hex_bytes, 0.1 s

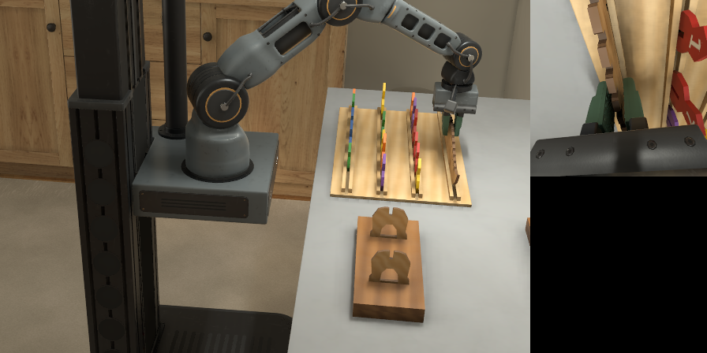R 450 813 1844, 0 100 1, -99 -1 12, 15. Base. Camera 888, 1 46 89, 100 -2 0

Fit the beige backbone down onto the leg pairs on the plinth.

800800800800800800D80800800800
